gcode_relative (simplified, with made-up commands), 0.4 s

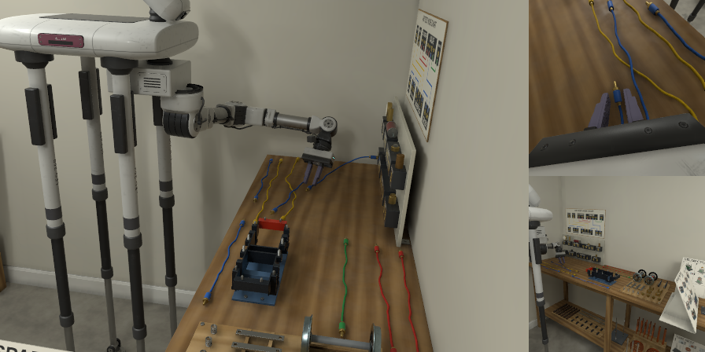R 649 215 31, -20 -60 -77, -95 30 1, 25. Base. Camera 740 -1475 717, -14 92 -37, 98 17 4

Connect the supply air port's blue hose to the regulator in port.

G91 G1 X-1.3 Y-5.7 Z-17.6
